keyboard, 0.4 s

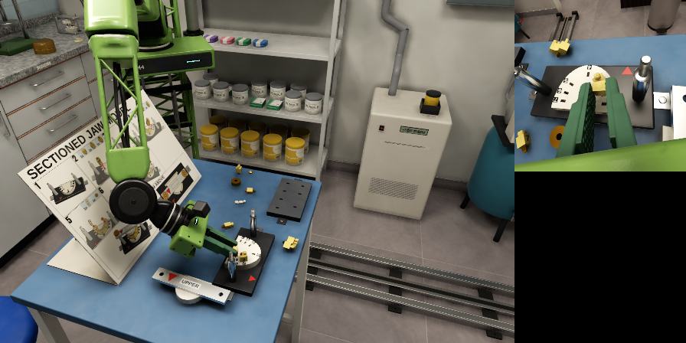R -48 596 554, 82 57 -3, -3 0 -100, 14. Base. Camera 1513, 0 57 82, 100 1 0

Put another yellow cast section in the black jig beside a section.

> d2 f7 x14
